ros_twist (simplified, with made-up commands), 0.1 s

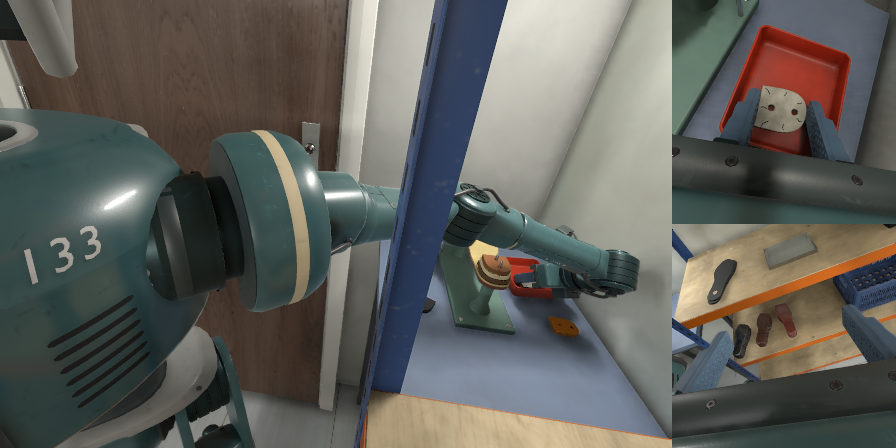R 300 -262 393, 61 66 -43, 72 -69 -5, 110. L 59 839 28, -67 30 -68, 42 91 -2, 46. Base. Camera 347 116 496, -73 46 -50, 49 87 7

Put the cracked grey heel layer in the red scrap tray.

right_twist: {linear: {x: 0.000, y: 0.000, z: 0.000}, angular: {x: 0.00, y: 0.00, z: 0.00}}
right_gripper: {position: 0.110}
left_twist: {linear: {x: 0.003, y: 0.000, z: -0.017}, angular: {x: 0.00, y: 0.00, z: 0.00}}
left_gripper: {position: 0.036}
cmd_vel: {linear: {x: 0.000, y: 0.000}, angular: {z: 0.00}}
